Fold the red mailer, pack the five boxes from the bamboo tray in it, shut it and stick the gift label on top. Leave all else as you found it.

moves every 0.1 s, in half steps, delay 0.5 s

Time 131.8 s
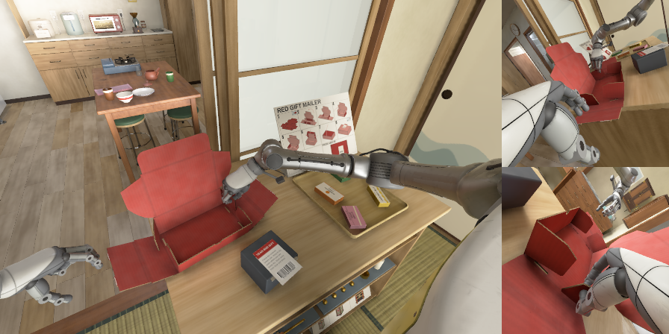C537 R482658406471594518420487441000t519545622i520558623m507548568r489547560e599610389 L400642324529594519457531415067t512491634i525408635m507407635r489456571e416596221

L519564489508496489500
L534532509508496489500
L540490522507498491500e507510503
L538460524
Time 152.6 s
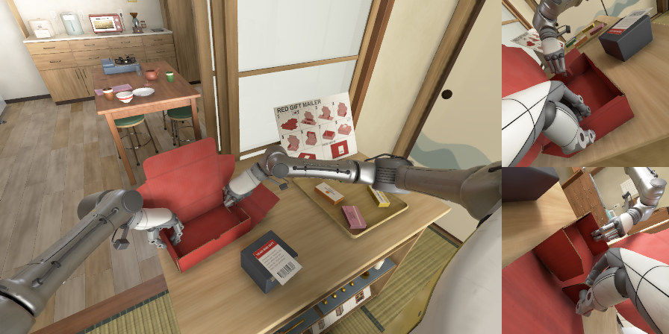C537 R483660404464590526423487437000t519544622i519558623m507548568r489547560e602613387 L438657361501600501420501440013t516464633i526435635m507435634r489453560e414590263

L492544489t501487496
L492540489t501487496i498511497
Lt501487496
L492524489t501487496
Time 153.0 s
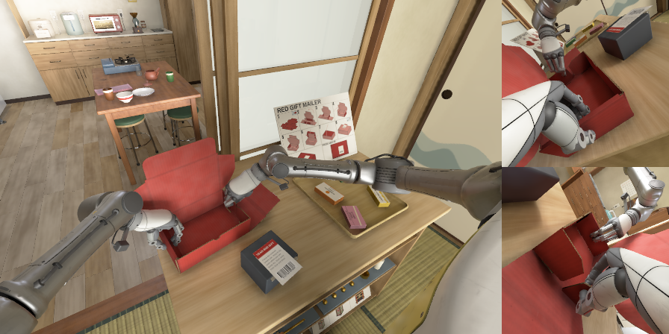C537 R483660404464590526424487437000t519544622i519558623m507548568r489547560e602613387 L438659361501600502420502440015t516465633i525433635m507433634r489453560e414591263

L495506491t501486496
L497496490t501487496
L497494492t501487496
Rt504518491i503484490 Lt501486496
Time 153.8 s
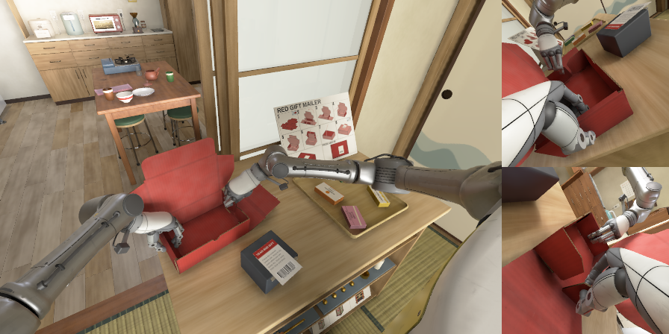C537 R483660404464590525424487437000t519545622i519558623m507548568r489547560e602613387 L437661361500600501420501440018t516466633i526431636m507431635r489453560e414592263

L501496496t500498500i499502500m500501500
L502494498t500501500i499500500m500499500
Li500499500
L502496500498500502500t500501499m500500499
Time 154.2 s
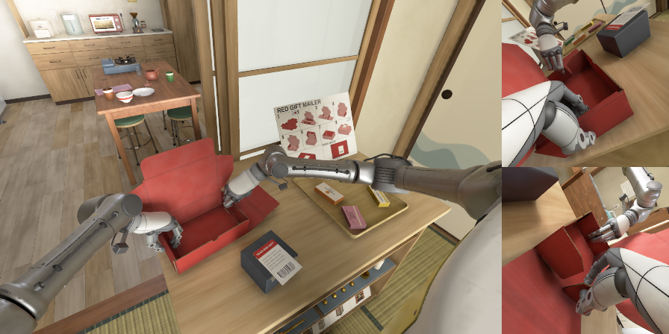C537 R482660404464590525424487437000t519545621i521558623m507548568r489547560e602613387 L437660361500600501420501440018t516467634i526432636m507432635r489453560e414591262

L504494501493500509500i500499499m500500499
L509492503488502516500t500502500m500499499
L511490504485500521500t500501500
L509492505487500518500
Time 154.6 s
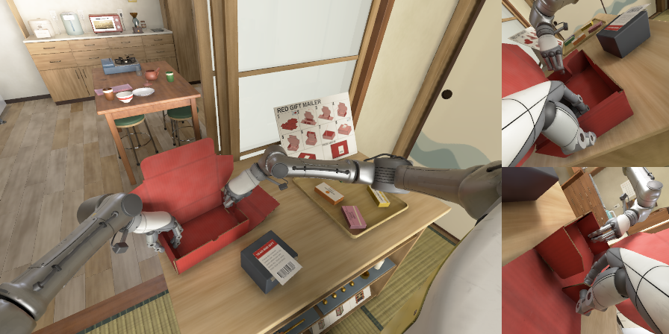C537 R482660404464590525424487437000t519545622i521558623m507548568r489547560e603613387 L437660361500600500420500440021t516468634i526430636m507430636r489453560e414591262

L507494503492500511500
Lt500499500
hold
L502498498m500501500
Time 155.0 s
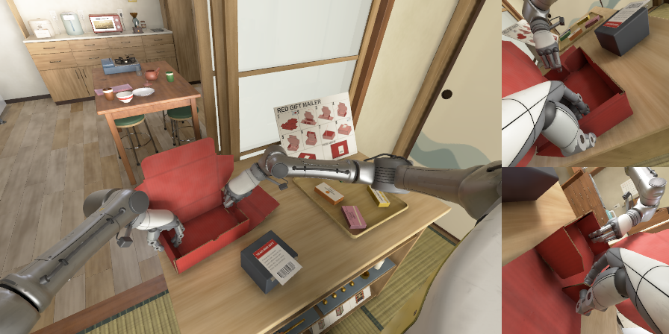C537 R483660404464590525424487437000t519545622i521558623m507548568r489547560e603613387 L437659361493600495420491440025t515469633i526428636m507428635r489453560e414589264

Lt500498500i499501500
hold
L502498498t500497500
hold
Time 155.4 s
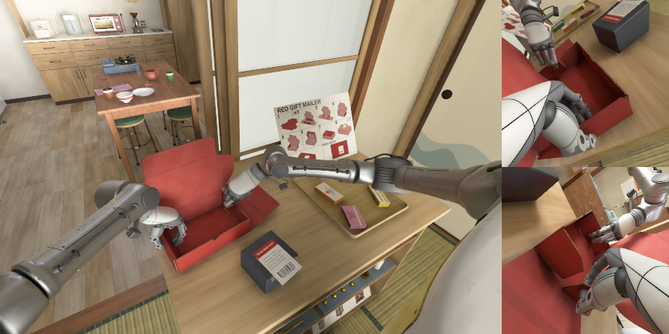C537 R483660404464590525424487437000t519545622i521558623m507548568r489547560e603613387 L438658361486598490421482441026t515471634i526428636m507428635r489453560e414587269

Rt505517492 L502498498i500502499m499502500
Rt505517492 Lt501497499
Rt505517492 Li500503500
Rt505517492 Li500502500m500502500r500502505
Rt505517492 L502498498t501487497i500506499m501507498r500503510
Rt505517492 Lt502476492i499511496m500512495r500502506
Rt505517492 Lt503470489i498515495m500515493r499500500
Rt505517492 Lt503472489r500500497
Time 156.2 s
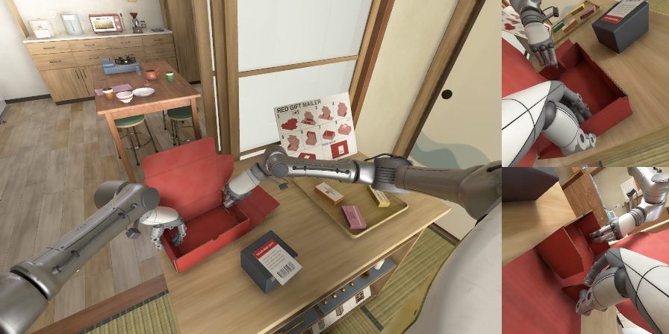C537 R483660404464590525424487437000t519545622i521558623m507548568r489547560e603613387 L438658361486598490421483441025t515470634i525428635m506428636r489453560e414587268

Rt505517492 Lt503472489r500500497
Rt505517492 Lt502473490r500499497
Rt505517492 L504496501t502474490i499511496m499512495r500499497
Rt505517492 Lt502474490r500499497
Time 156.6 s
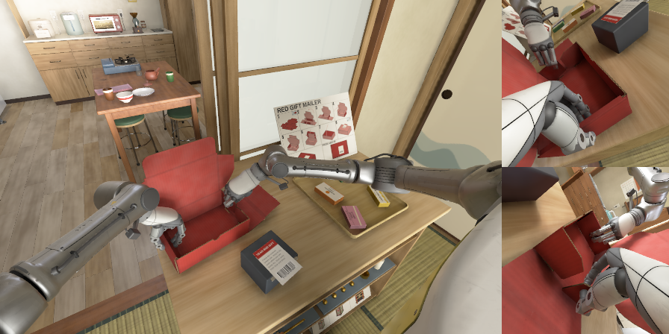C537 R483660404464590525424487437000t519545622i521558623m507548568r489547560e603613387 L438658361486598490421483441019t516466633i525432635m507431635r489456568e414587268

Rt505518492 Lt502475490r500499498
Rt505518492 Lt501475490
Rt505518491 Lt502474490i498512497m500511496r500499499
Rt506518491 Lt501475490
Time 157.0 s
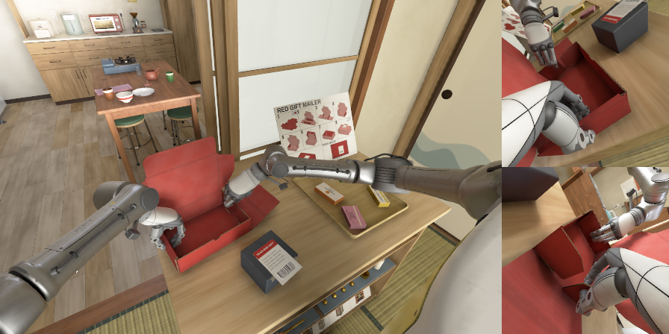C537 R483660404464590526424487437000t519545622i521558623m507548568r489547560e603613387 L438658360486598490421483441014t516464633i525434634m507433634r489455563e414587268

Rt506518491 Lt501475490i498512496m499511496
Rt506518491 Lt501475490
Rt506518491 L502498500507500493500t501475490i499512496m499511496e499502494
Rt506518491 L500498498513500482500t500476490m500510496
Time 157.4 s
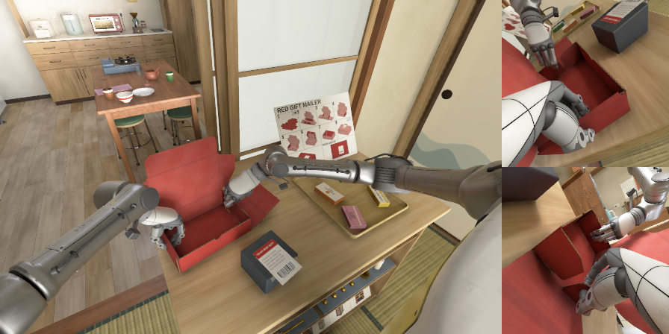C537 R483660404464590526424488437000t519545622i520558623m507548568r489547560e603613387 L438658361486598490421483441011t517462633i525435634m506435634r489454561e414587268

Rt506518491 L495498495518500475500t500476490
Rt506518491 L495498495520500473500t500477490i498512495m500511495
Rt506518491 L495498495520500473500t500477490
Rt506518491 L495496495520500473500t500477490
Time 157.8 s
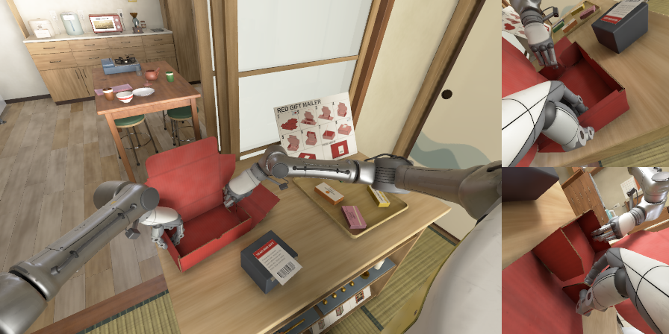C537 R483660404464590526423488437000t519545622i520558623m507548568r489547560e603613387 L438658361486599490421483441004t517459632i524438634m506438633r489453560e414587268

Rt506518491 L495498495520498473500t500476489
Rt506518491 L495498495520498473500t500476489
Rt506518491 L495500495520500473500t499476489
Rt506518491 L495500495520500473500t499476490
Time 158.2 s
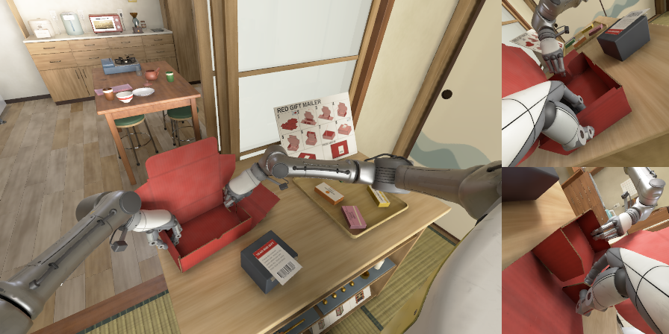C537 R483660404464590526423488437000t519545622i520558623m507548568r489547560e603613387 L437658360506600504420507441004t517458632i525438634m507438634r489453560e414591260

Rt506518491 L499500496508498487500t499477490e506514501
Rt506518491 L504500499489498510500t499477490m498512493
Rt506518491 L507498503478500526500t499478490
Rt506518491 L509500505476500530500t498478491
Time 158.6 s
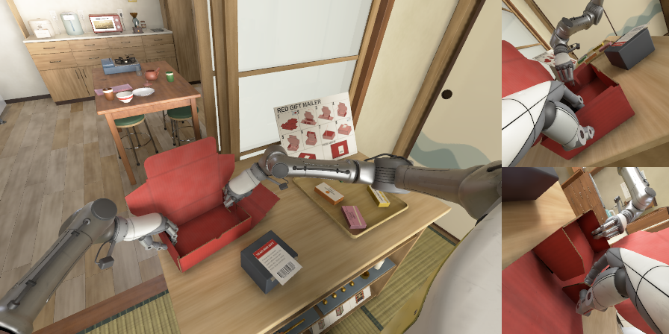C537 R483660404464590526423488437000t519545622i520558623m507548568r489547560e603613387 L437658360523595519423530443004t517458632i525438634m508438635r489453561e415598255

Rt506518491 L509500503474500530500t498478491
Rt506518491 L509500503474500530500t498478490
Rt506518492 L507498503483500523500t498477490
Rt506518492 Lt498477490i498511496
